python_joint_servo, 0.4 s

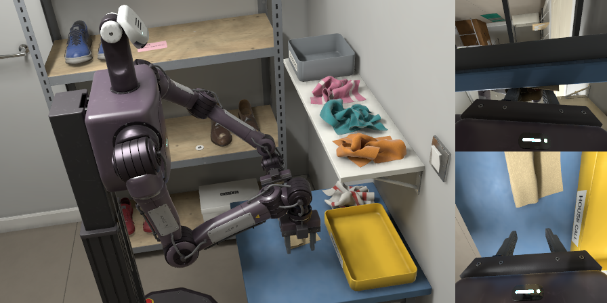R joints 9 4 -9 101 16 -109 84, 483 -208 60, 1 0 -100, 100 -3 1, 60. L joints 42 31 -78 49 -37 70 3, 482 68 21, -2 -100 0, 98 -2 18, 41. Torso joints 763. Base. Camera 240 -1318 1207, 4 82 -57, 99 -12 -9
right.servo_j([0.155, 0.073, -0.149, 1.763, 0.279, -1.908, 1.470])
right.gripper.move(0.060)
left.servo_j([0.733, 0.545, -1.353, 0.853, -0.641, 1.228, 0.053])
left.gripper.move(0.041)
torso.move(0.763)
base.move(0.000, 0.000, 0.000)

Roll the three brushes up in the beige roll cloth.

left.servo_j([0.743, 0.505, -1.352, 0.778, -0.704, 1.250, 0.169])
left.gripper.move(0.035)
